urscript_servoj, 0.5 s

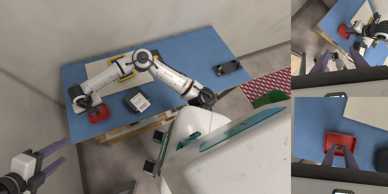R joints 107 13 -109 69 -69 82 -85, 546 -69 909, 0 0 -100, -68 -73 0, 31. L joints 114 40 -84 76 -54 94 -133, 500 140 1130, 1 -50 -86, 2 -86 50, 70. Torso joints 295. Base. Camera 217 52 1675, 11 -37 -92, -94 -33 1
servoj([1.8619, 0.2223, -1.9048, 1.1971, -1.2081, 1.4353, -1.4879]) # right
rq_move(194) # right
servoj([1.9879, 0.7052, -1.4596, 1.3258, -0.9456, 1.6405, -2.3277]) # left
rq_move(116) # left
set_torso([0.295])
set_base([0.000, 0.000, 0.0000])

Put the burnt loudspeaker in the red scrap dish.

servoj([1.8150, 0.2263, -1.9230, 1.2121, -1.2415, 1.3858, -1.4778]) # right
rq_move(164) # right
